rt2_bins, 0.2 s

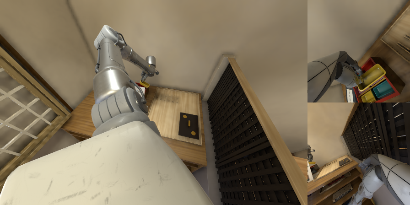R 138 -164 125, 0 85 -52, 99 8 14, 104, tips 9 -10 133, 25 112 135, 6 113 135, -11 113 131. L 335 828 183, -53 5 -85, -48 -84 26, 0, tips 17 -42 134, 25 -57 134, 6 -56 132, -11 -43 71. Base. Head 64 48. Camera 85 74 763, 29 60 -75, 90 -43 0

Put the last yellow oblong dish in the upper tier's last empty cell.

0 128 128 128 128 128 128 0 128 128 128 128 128 128 128 128 128 128 128 128 127 154 127 128 129 121 255 128 128 128 128 128 128 128 128 128 128 128 128 128 128 128 128 128
